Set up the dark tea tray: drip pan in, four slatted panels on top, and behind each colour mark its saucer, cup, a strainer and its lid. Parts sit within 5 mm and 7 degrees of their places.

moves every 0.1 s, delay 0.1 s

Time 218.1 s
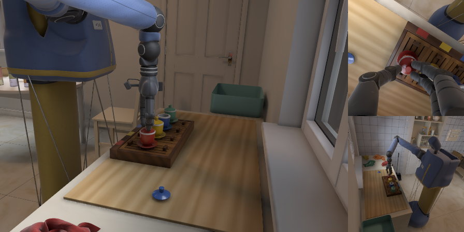C517 R479577485501600500482501598023t500477677i515523678m485523678e405460415

R499497501
R499488500m500499500
R501480496
R504482482
R508491466
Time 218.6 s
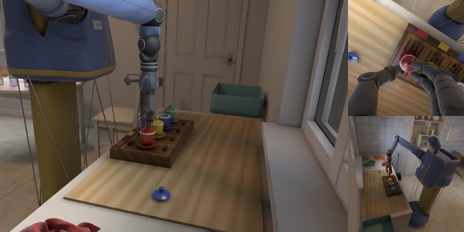C517 R480571482501600500482501598023t500477677i515522678m485522678e401459414

R510500456e475507495
R512507454e480507496
R513511454e485507497
R512513454e488508498
R511513454e492507499
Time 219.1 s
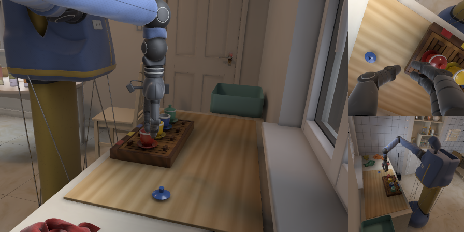C517 R487575457500600501482500598023t500477677i515522678m485522678e392463413

R511513455e495505499
R512514455
R511515455
R511515456
R511515459
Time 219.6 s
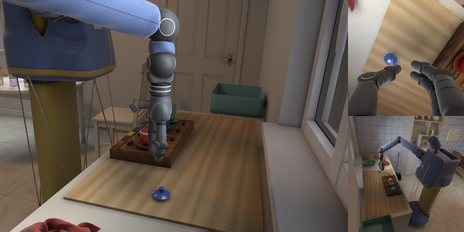C517 R493584431500600500482500598023t500477677i515522678m485522678e391465412

R509516467
R506514475
R503508487
hold
hold
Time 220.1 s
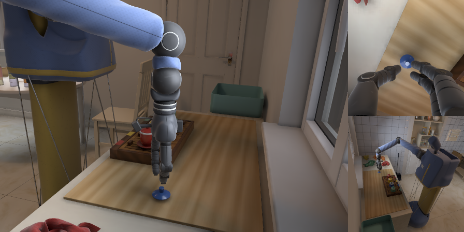C517 R496590420500600500482500598023t500477677i515522678m485522678e394467413

hold
hold
hold
R499507501e503499500
R499514501
R499518501500499500500
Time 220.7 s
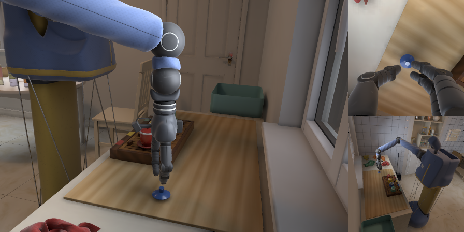C517 R496591420501600499482501598023t500477677i515522678m485522678e394466413

R499519501e505511500
R499516501500500499500e502512500
R499511502
R499504502
hold
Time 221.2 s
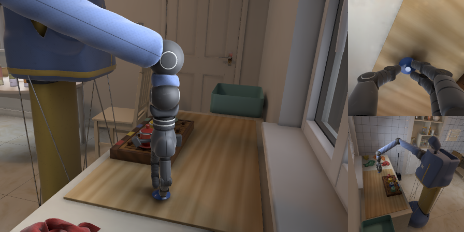C517 R496601420501600500481501598023t500477677i515522678m485522678e396470413

hold
R500498501
hold
hold
Rt500505500i500495500m500495500
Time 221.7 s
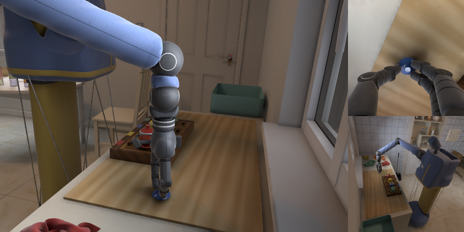C517 R496601420501600500481501598023t500477677i515522678m485522678e396470413

hold
Rt500505500i500495500m500495500
Rt500505500i500495500m500495500
Rt500505500i500495500m500495500
Rt500505500i500495500m500495500
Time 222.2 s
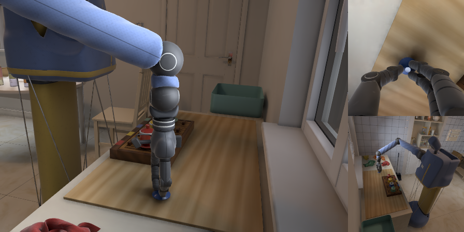C517 R496601420501600500481501598009t500484677i515515678m485515678e396470413

Rt500505500i500494500m500495500
Rt500501500i500499500m500499500
Rt500503498i500497498m500498498
hold
Rt500505499i500496499m500496499
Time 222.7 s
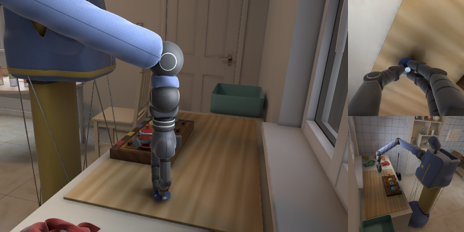C517 R496601420501600500481501598003t500486676i515512678m485512678e396470413

Rt500504499i500496499m500497500
R499493502
R499484502
R499472506
R499461514
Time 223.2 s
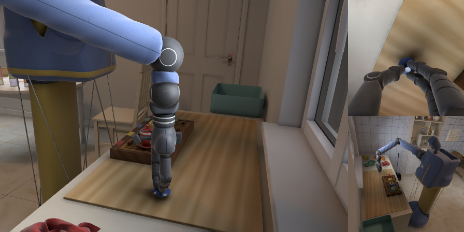C517 R496595421502600500481501598003t500487677i515512679m485511678e394469413

R498458525
R498460537
R498467547e505489501
R498474552
R498481555
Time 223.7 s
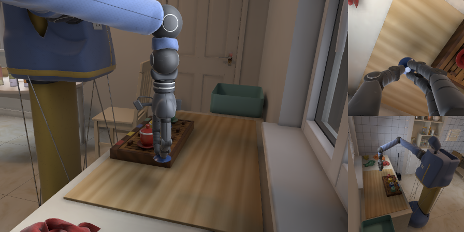C517 R495577441502600499481501598003t500487677i515512679m485511678e393465413

R497486558
R497488559
R497489558501500501500e526491505
R498489558e530489507
R498490559e530489507
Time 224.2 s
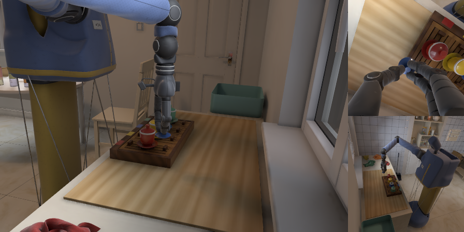C517 R494571468502600499481501598003t500487677i515512679m485511678e402462414

R497490559e532489509
R497489558e535479512
R497489559e539477515
R497489558e540483517
R497490558e542488519
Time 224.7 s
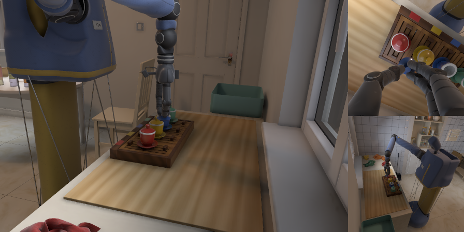C517 R493567499502600499481501598003t500487677i515512679m485511678e423452421

R497492558e544491522
R497497558e546494524
R498503557e548496528
R498512548
R498521533
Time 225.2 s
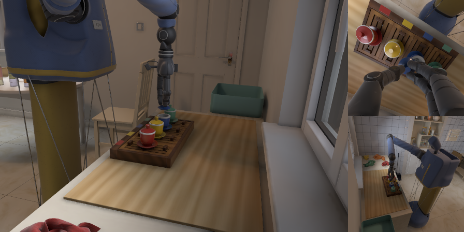C517 R492566529501600499481501598003t500487677i515512679m485511678e450445435

R498519517
R498509506
hold
hold
hold
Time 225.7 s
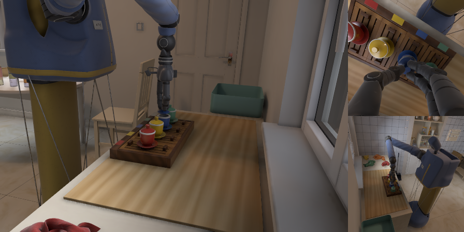C517 R492573535501600500481500598003t500487677i515512679m485511678e459449440

hold
hold
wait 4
R499499501
hold
hold
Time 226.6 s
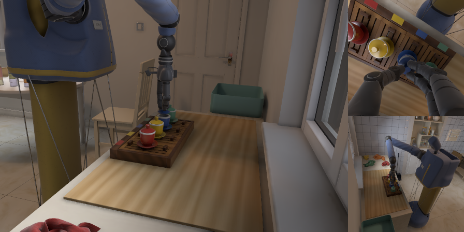C517 R492573535501600500481500598003t500487677i515512679m485511678e459449440

hold
R500504502
R500510502500500501500
R500511502
R500507501
R499503501
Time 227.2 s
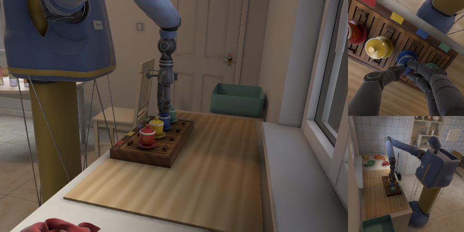C517 R492576535500600500481500598003t500487677i515512679m485511678e460452441

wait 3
Rt500502499i500498499m500499499
Rt500500501i500500501m500499500
Rt500498500i500502500m500502500
Rt500497500i500503500m500503500
Rt500496499i500505500m500505500
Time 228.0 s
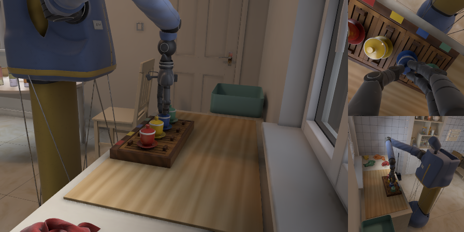C517 R492577535500600501481499598005t500485677i515513679m485512678e460453441

Rt500494500i500508500m500508500
Rm500507500
Rt500497500i500503500m500504500
hold
Ri500499500
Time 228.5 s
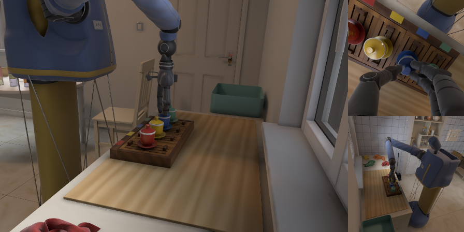C517 R492577535500600500481500598019t500479677i515520678m485520678e461453441

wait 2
R499487501t500492500i500508500m500508500
R499474501t500484500i500516500m500516500e491483497
R499463502t500480500i500521500m500521500e489475498
R499456503m500515500
R498452503
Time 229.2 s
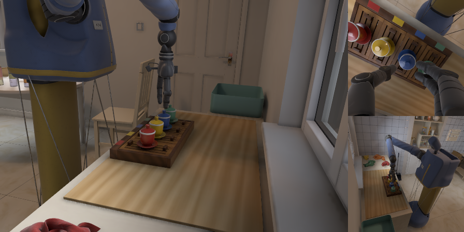C517 R492566535501600501481500598053t500461677i515537679m485537678e458446440

R496453502e485472499
R494460504e486463503
R494468504e488467505
R496482504e492482502
R498493502e495495499
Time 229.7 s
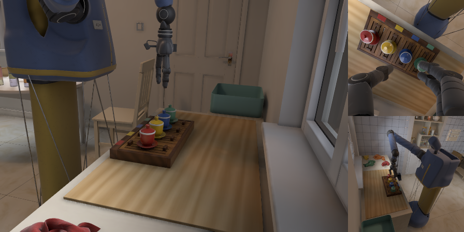C517 R490545537501600500481500598062t500457677i515542678m485542678e451427442

Re497501498
hold
hold
R498499502
hold
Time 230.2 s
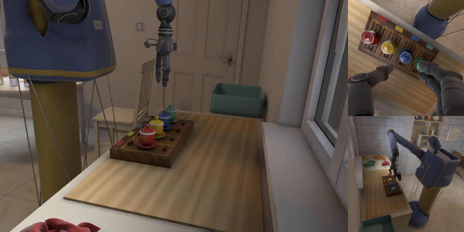C517 R490545537500600501481499598062t500457677i515542678m485542678e451426442

hold
hold
hold
hold
hold
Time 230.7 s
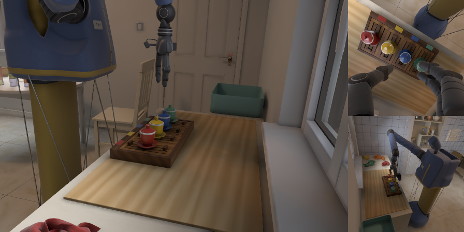C517 R490545537500600501481499598062t500457677i515542678m485542678e451426442

hold
hold
hold
hold
hold
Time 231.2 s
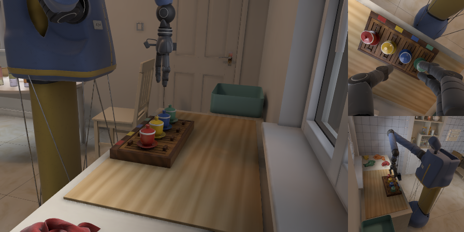C517 R490545537500600501481499598062t500457677i515542678m485542678e451426442

done
